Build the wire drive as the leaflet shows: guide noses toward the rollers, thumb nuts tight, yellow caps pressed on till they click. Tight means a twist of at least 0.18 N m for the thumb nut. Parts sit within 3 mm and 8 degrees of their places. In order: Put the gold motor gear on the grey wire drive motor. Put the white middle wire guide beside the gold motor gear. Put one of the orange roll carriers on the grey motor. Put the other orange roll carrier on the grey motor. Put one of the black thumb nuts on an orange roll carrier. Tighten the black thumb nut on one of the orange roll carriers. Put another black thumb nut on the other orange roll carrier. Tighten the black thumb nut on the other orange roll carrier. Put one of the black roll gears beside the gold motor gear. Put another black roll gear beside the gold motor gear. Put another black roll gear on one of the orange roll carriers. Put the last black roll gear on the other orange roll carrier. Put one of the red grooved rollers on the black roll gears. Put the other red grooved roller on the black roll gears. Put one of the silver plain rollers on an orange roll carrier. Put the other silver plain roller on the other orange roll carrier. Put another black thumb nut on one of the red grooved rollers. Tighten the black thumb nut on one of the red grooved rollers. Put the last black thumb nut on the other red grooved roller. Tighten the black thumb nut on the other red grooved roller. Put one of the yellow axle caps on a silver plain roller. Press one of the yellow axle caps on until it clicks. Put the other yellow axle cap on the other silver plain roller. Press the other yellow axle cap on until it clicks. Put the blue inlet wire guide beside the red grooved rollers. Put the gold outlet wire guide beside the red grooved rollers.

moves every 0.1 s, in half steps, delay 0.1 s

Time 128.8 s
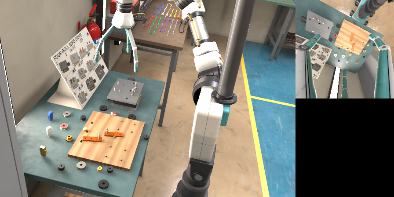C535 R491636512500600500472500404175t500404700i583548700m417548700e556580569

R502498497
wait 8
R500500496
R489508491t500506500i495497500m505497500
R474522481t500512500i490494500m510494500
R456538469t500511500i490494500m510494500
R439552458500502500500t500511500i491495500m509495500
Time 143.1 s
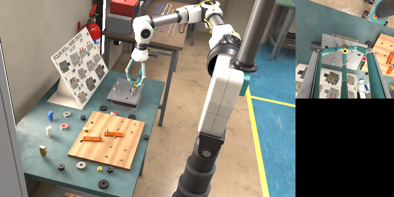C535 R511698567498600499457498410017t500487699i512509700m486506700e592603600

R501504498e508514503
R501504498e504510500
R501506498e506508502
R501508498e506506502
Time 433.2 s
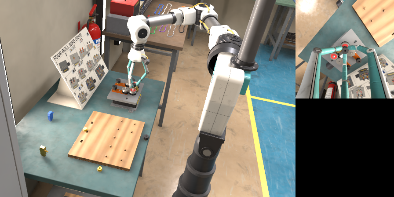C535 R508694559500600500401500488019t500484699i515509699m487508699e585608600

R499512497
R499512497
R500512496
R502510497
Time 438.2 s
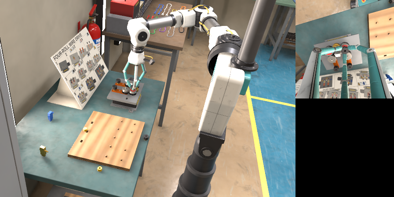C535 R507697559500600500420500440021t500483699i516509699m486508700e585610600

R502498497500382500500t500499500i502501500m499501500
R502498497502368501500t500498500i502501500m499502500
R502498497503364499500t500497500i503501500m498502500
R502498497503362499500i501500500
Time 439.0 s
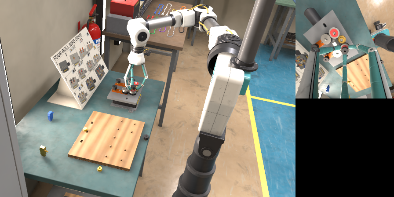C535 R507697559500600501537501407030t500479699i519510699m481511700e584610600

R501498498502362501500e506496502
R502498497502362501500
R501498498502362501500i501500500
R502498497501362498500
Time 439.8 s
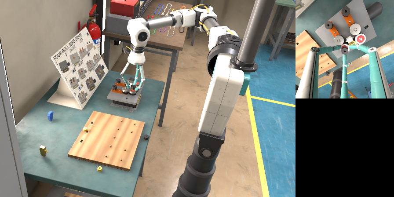C535 R507697559499600500593501537032t500478699i520511699m481511700e585610600

R502498497502362501500
R502498497502362501500e504496500
R501496498502362501500
R501496498500362500500
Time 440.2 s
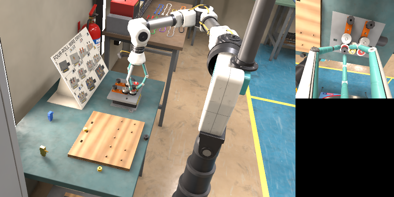C535 R508698559499600500531500595032t500478699i520511699m481511700e585609600

R502498497500362500500
R501498498501362498500
R501498498502362501500
R499498497502362501500e502496501
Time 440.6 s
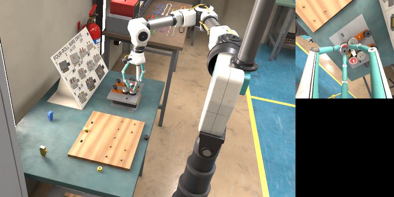C535 R508697559499600499464500593032t500478699i520511699m481511700e585609600

R500498496500362500500
R500496496501362498500
R501496498503362499500
R501498498502368501500
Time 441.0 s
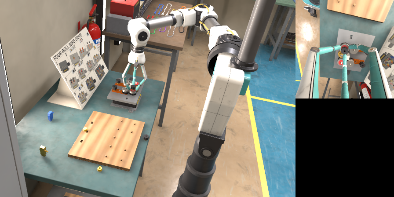C535 R507697559499600499409500541032t500478699i520511699m481511700e585609600

R502498497500404500500
hold
hold
hold
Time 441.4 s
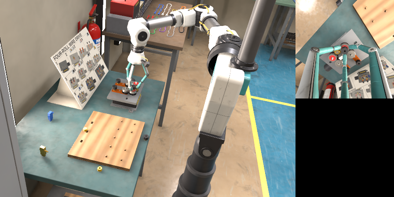C535 R507697559500600499401500483032t500478699i520511699m481511700e585609600

hold
hold
R501494498t500504500i496498500m505497499
R501492498
Rt500504500i496498500m504498500
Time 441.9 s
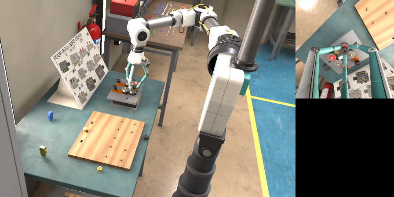C535 R507697559500600499402500481026t500481699i518510699m484509699e585609600

R502494497502506501500t500504500i496498500m504498500
R502496497500542500500i496497500e504496500
R502496497500584500500t500502499i496497498m504497498
R502496497500618500500t500508497i488493495m512492495
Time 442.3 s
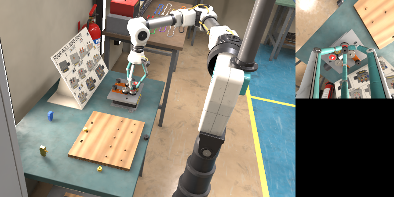C535 R507697559500600500401500486022t500483699i516509700m486509700e585609600

R502498497501632498500t500514495i480490492m518487492
R502496497501636498500t500515495i479490492m519486492e503498502
R502496497501638498500t500515495
R502496497500638500500
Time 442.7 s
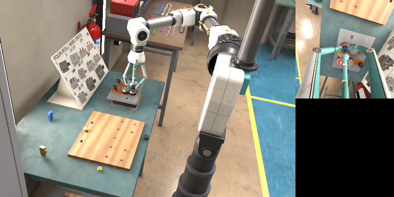C535 R507697559500600500415500553019t500484699i514508699m487509699e584609600

R501496498500638500500
R501496498500638500500
R501496498500638500500e504498500
R499496497501640498500
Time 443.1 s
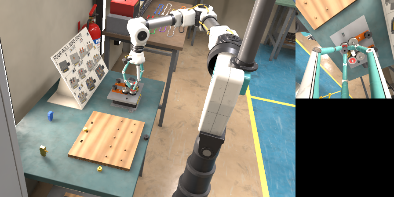C535 R508697559500600499477501597019t500484699i514508699m487508699e585609600

R499496497500640500500
R499496497500638500500
R501496498500638500500i482490492m519486491
R501496498500638500500e506498502
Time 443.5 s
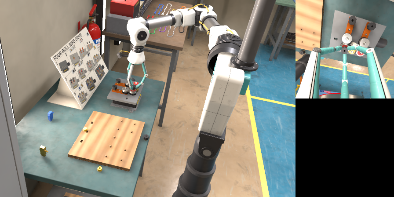C535 R508697559500600499552501585019t500484699i513508699m486508699e585609600

R501496498499638497500
R501496498501638498500
R499496497501638498500
R501496498500638500500
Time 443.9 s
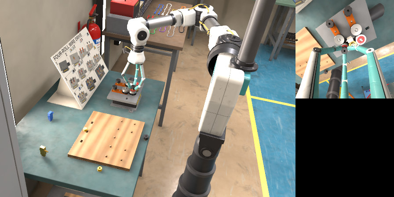C535 R508697559501600498597500524019t500484699i513508699m486508699e585609600

R501496498500638500500
R501496498500638500500e509500501
R501496498501638498500
R501496498501638498500
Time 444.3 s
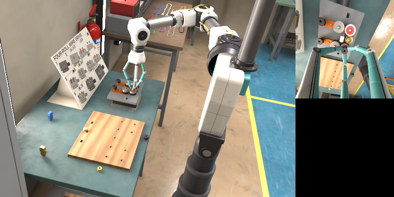C535 R508697559500600498586499449019t500484699i513508699m486508699e585610600

R501498498501638498500
R501496498500640500500e504498500
R501496498500640500500i482488493m519485491
R501496498500638500500
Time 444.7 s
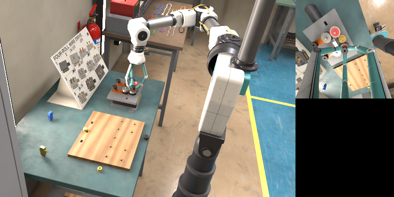C535 R507697559499600499525499403019t500484698i513509699m487508699e585610600

R501498498499638497500
R501498498499638497500
R501498498499632497500e502498501
R503496499500594500500
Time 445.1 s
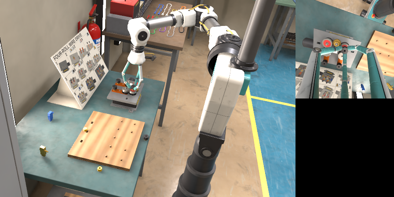C535 R507697559500600499441499419019t500484699i514508699m487508699e585610600

R504496498500552500500
hold
hold
hold
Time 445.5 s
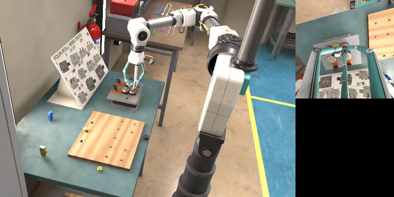C535 R507697559499600499419499442019t500484698i514508699m487508699e585609600

Ri481489492m518484491
Rt500507498i490494497m509492496
Rt500499500i500499500m501500500
Ri501500500m499500500
